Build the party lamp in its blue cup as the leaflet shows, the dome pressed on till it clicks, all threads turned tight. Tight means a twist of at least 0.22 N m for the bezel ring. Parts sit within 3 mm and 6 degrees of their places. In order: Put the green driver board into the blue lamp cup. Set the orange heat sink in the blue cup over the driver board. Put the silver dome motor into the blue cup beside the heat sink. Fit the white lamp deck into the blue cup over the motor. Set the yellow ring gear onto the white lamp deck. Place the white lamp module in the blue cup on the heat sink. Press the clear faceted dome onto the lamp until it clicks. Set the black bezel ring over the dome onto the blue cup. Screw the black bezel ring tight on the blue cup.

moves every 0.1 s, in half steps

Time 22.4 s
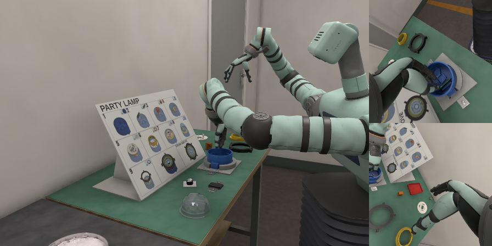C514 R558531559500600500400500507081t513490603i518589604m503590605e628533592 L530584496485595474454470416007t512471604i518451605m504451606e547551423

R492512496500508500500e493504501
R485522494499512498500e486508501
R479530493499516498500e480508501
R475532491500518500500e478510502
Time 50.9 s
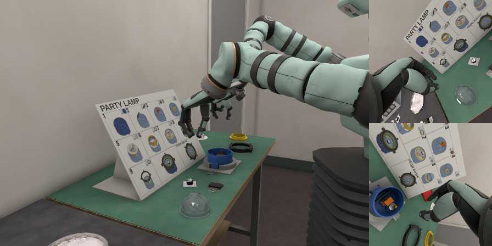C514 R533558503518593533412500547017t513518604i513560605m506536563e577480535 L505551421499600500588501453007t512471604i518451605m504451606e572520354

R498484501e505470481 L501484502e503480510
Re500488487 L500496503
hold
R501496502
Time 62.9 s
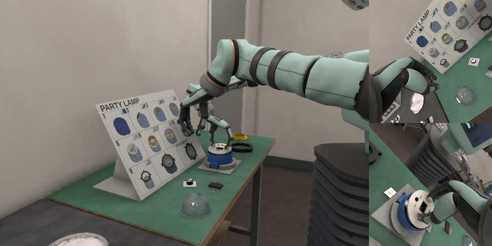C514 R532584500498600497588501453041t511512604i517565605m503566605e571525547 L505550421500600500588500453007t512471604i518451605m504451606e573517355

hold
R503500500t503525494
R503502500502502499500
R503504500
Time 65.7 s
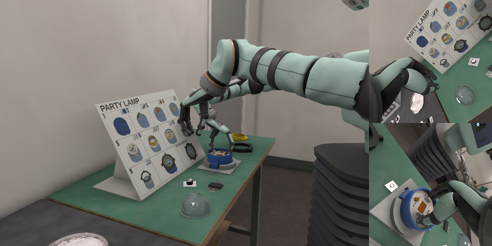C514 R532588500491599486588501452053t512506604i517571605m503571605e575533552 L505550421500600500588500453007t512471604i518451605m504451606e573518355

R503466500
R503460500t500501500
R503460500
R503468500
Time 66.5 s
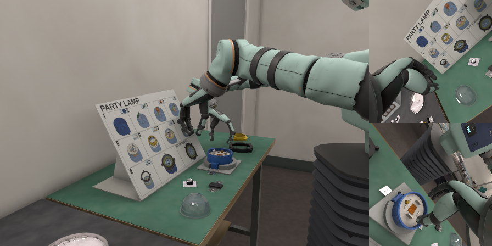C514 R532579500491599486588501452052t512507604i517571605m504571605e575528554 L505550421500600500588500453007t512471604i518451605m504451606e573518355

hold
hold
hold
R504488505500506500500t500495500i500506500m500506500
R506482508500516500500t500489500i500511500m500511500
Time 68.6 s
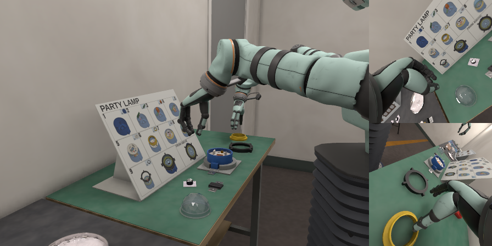C514 R563584576499600501448500414080t512493604i518586605m504585605e636504593 L505550422500600500588500453007t512471604i518451605m504451606e573518355

R518502542499524498500
R515506539499522498500e516502500
R514514530500520500500e515514503
R512514518500516500500e510512503
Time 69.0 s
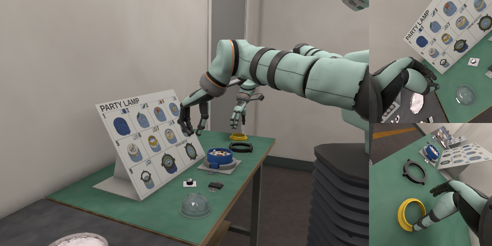C514 R566587584500600500434500425080t512493604i518586605m504585605e640504593 L505550422500600500588500453007t512471604i518451605m504451606e573518355

hold
hold
hold
hold
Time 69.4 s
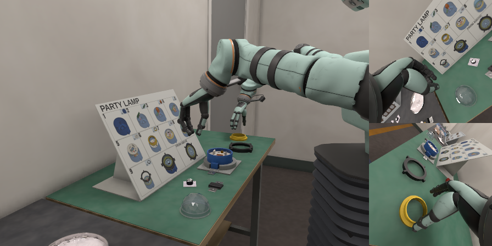C514 R567588585500600500432500427080t512493604i518586605m504585605e641504593 L505550422500600500588500453007t512471604i518451605m504451606e573518355

hold
hold
R503496495
hold
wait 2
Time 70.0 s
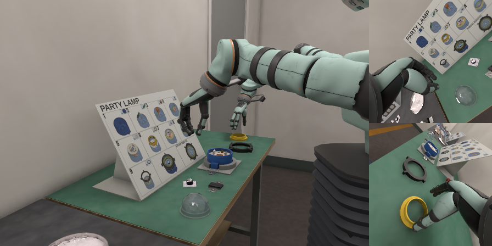C514 R567588585500600500432500427080t512493604i518586605m504585605e641504593 L505550422500600500588500453007t512471604i518451605m504451606e573518355

R502508499
R502520499
R502528499
R502532499
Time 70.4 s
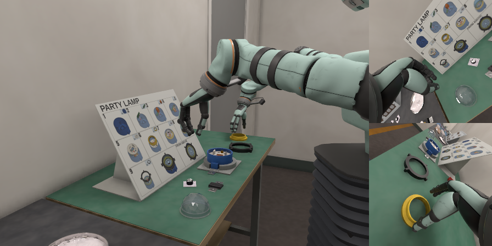C514 R567592585500600499432500427080t512493604i518586605m504585605e640508594 L505550422500600500588500453007t512471604i518451605m504451606e573518355

R502530499
R503524498
R503514498
R502506499
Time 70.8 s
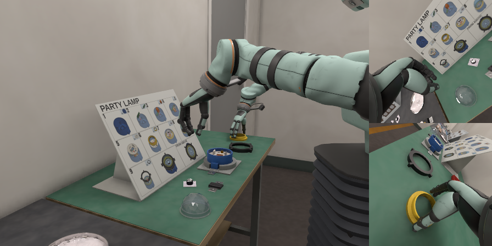C514 R567598585500600499432499427080t512493604i518586605m504585605e640513594 L505550422500600500588500453007t512471604i518451605m504451606e573518355

R503500500
hold
hold
hold
R502498496t501505500i500497500m500495500
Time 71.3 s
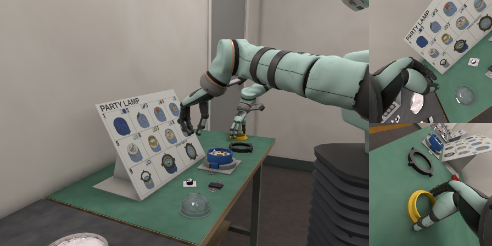C514 R567599585500600500432500427080t512493604i518586605m504585605e640513594 L505550422500600500588500453007t512471604i518451605m504451606e573518355

R502498496502500499500
Rt500505500i500497500m500495500
R502496499t500504500i500496500m500495500
Rt500505500i500496500m500495500
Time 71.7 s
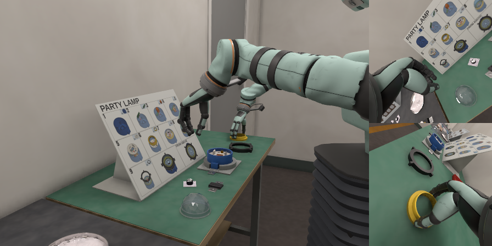C514 R567599585501600500432501427067t513500605i517580606m504579605e640514594 L505550422500600500588500453007t512471604i518451605m504451606e573518355

Ri500496500m500495500
Rt500499500i500496500m499500500
Rt500499500i500496500
Rt500504500i501500500m500499500
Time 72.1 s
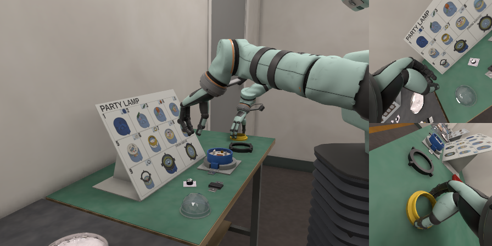C514 R567599585501600500432500427066t513499604i517577605m503578605e640514594 L505550422500600500588500453007t512471604i518451605m504451606e573518355

R502494499t500513501i500497501m500496500
R502478496t500520500i500492501m501494500
R501460494t501520500i499488501m500493500
R494442477500504500500t501518499i499488500
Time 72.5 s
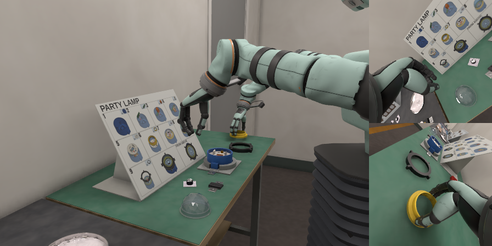C514 R566594584501600500431501427062t513503605i518577606m503578605e640510594 L505550422500600500588500453007t512471604i518451605m504451606e573518355

R485432456500508500500m500492499
R474434429500512500500
R465442408500516500500
R462452397498518501500
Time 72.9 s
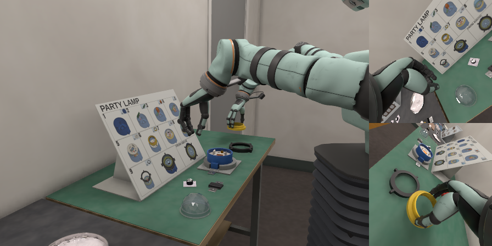C514 R559581567501600501424501435062t513502605i518577606m503577605e640502592 L505550422500600500588500453007t512471604i518451605m504451606e573518355

R460460391498520501500
R459468390498520501500
R457472391498522501500
R457476391500524500500
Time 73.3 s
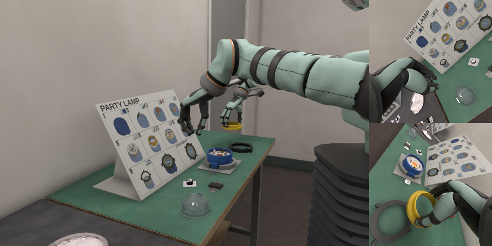C514 R550575543501600500415501447062t513502605i518577606m503577605e632511593 L505550422500600500588500453007t512471604i518451605m504451606e573518355

R458478388500524500500
R458482388498522501500
R458484388498520501500
R458488388498518501500
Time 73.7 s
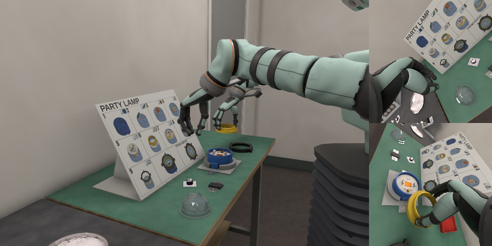C514 R540572519501600500408501461062t513502605i518577606m503577605e611526587 L505550422500600500588500453007t512471604i518451605m504451606e573518355

R459492390500518503500
R464502403501514502500
R473514424500510500500
R487526457
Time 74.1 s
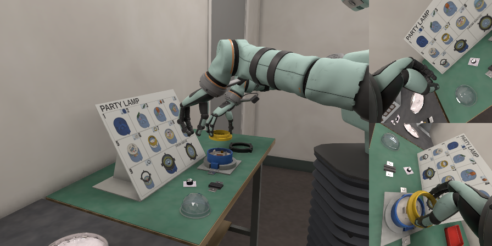C514 R532573499501600501405501470062t513502605i518577606m503577605e591534573 L505550421500600500588500453007t512471604i518451605m504451606e573518355

R498530484
R503520500
R504506502
hold
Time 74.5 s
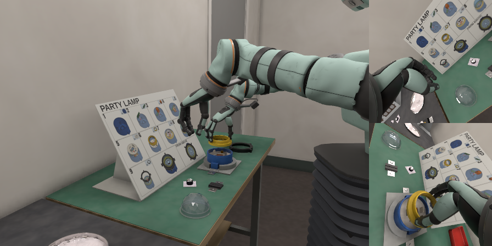C514 R532577499501600500404501470062t513502605i518577606m503577605e590537571 L505550422500600500588500453007t512471604i518451605m504451606e573518355

hold
hold
hold
R502496503
